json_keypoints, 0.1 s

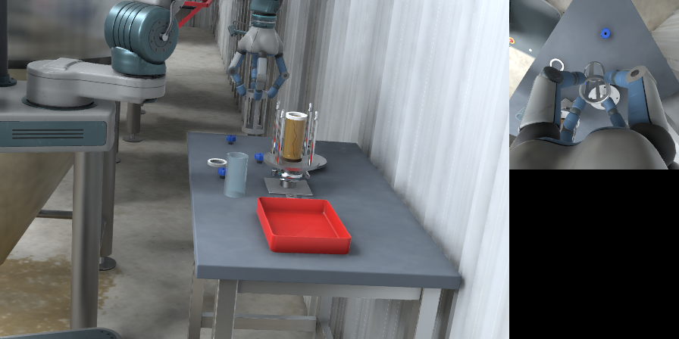R 555 137 169, -1 0 -100, 97 -26 0, 51, tips 0 -33 157, 36 0 157, 0 37 157, -34 0 157. Camera -151 -1603 577, 36 88 -31, 93 -35 10
{"arm": {"points": [556.0, 137.6, 289.5, 521.0, 146.4, 169.6, 589.8, 128.0, 169.3], "thumb": [0.0, -33.4, 157.2], "index": [35.8, 0.0, 157.3], "middle": [0.0, 36.9, 157.4], "ring": [-34.2, 0.0, 157.2]}}

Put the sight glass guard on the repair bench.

{"arm": {"points": [556.0, 140.6, 249.9, 528.6, 148.1, 130.0, 583.2, 133.5, 129.9], "thumb": [0.0, -21.4, 153.4], "index": [17.1, 0.0, 150.6], "middle": [0.0, 18.9, 151.2], "ring": [-16.3, 0.0, 150.5]}}
